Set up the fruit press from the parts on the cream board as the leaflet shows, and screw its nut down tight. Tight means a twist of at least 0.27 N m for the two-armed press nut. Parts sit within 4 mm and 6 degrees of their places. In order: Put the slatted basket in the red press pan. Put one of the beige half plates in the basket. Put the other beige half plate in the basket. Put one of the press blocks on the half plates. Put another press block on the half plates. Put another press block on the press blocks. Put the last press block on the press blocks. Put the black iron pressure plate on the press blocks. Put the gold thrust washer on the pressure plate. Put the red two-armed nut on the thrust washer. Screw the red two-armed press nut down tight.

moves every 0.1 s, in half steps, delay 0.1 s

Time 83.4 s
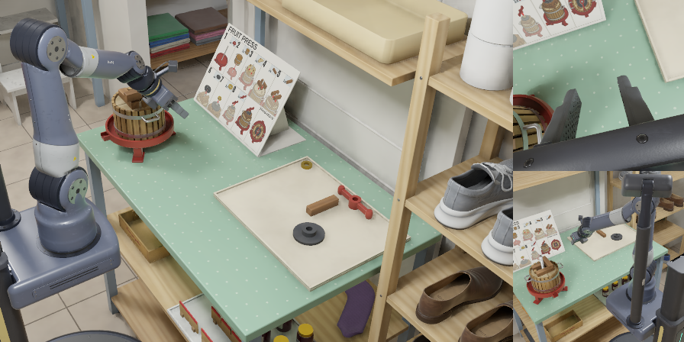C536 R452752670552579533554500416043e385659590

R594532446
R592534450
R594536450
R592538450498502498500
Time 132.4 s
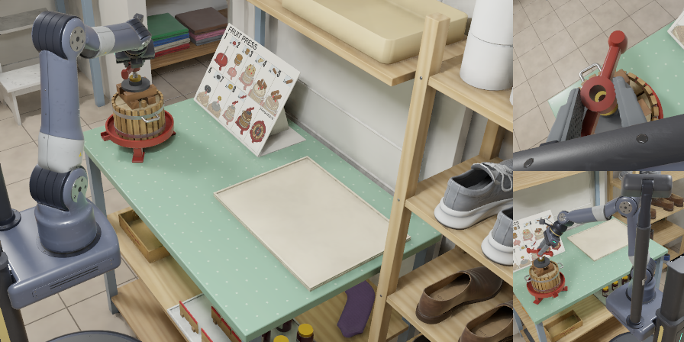C536 R410738718481572567596500527035e391662607

R502508496504500502500
R500506498
R500508498
R500508498
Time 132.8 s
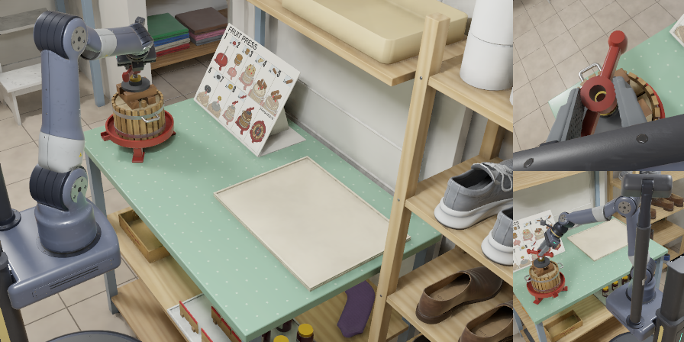C536 R410740718480571568596501528035e392662607

R500504498
R500498498500500500500
hold
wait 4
R500498496500508498500
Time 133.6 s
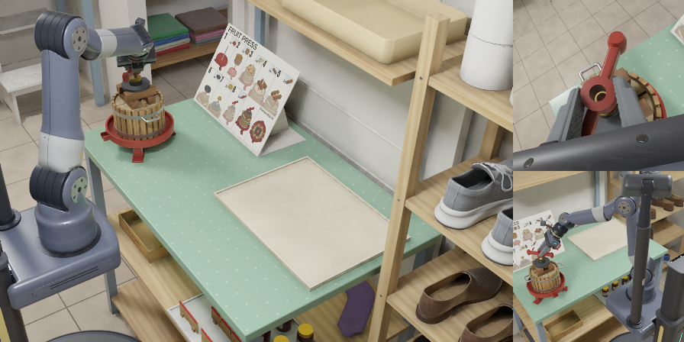C536 R410740718480571568596501528035e392662608

R502496496500516498500
R502498498500522500500
R502498498500528500500
R502498498502532500500
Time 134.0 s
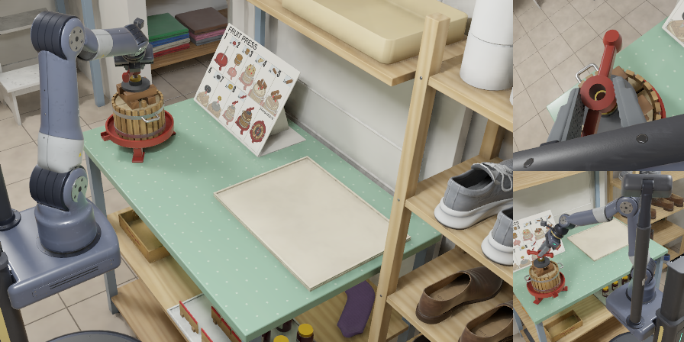C536 R410741718489571569599501514033e390661605

R500498498502532500500
R500496498502532500500
R500496498502530500500
R500496498502528500500
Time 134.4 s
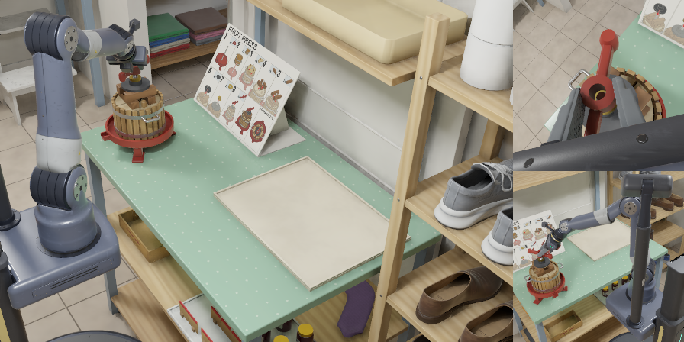C536 R411741718505571570600501492033e388661603

R498496498502526500500
R498496498502526500500
R498498498502526500500
R498498498502528502500
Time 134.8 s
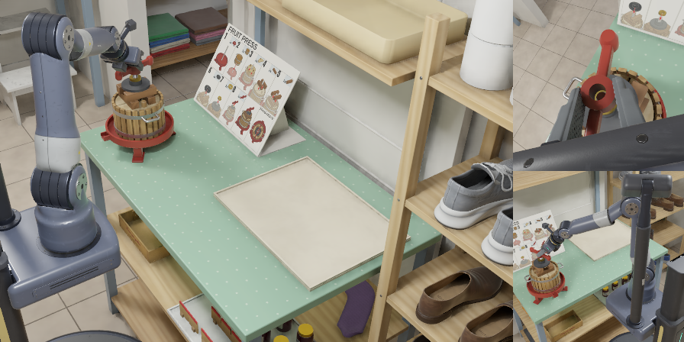C536 R411741718521571567595500470033e386661604

R498498498502532502500
R498498498502534502500
R498498498502534502500
R498498498502532502500
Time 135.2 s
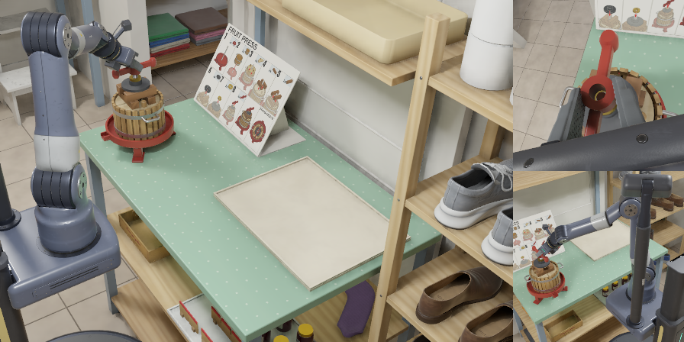C536 R411741718537571560585500448033e384661606

R496498498502532502500
R496498498502532502500
R496498498502530502500
R496498498502524502500
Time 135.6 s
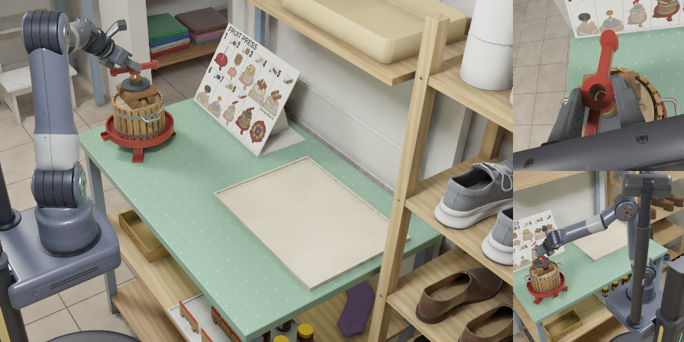C536 R412741718551571549569500428033e383663612

R496498498502518502500
hold
R496500498502502502519
hold
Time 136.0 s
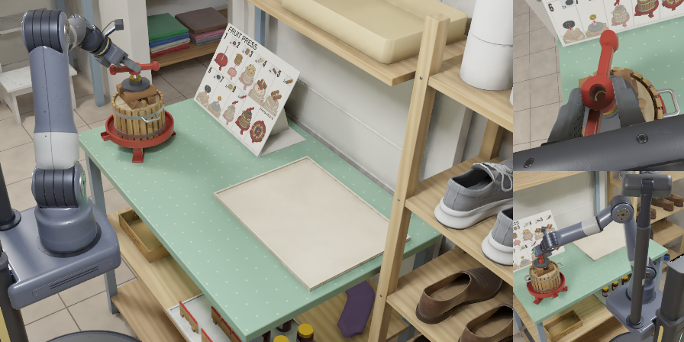C536 R412741717558570541559500419033e382664616

hold
hold
hold
hold
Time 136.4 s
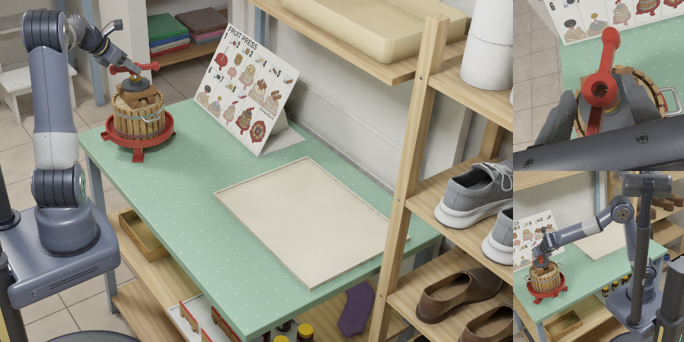C536 R411741718557571542559500419052e381664616

R500496496
R497484494
R495470493
R496472500498496502500
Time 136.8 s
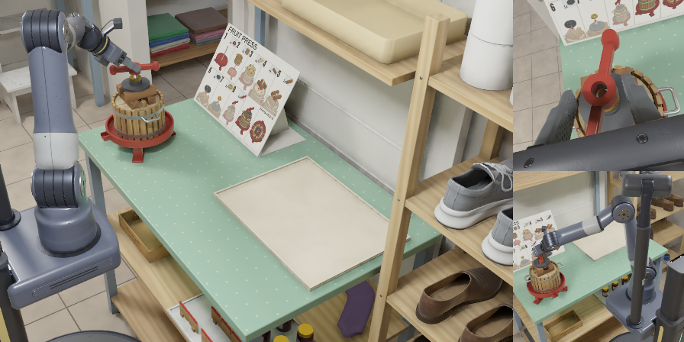C536 R410738717557571542559501419052e381664615

R497484508498490502500
R500492522496482502500
R501494532494476503460
R502498540495472506460
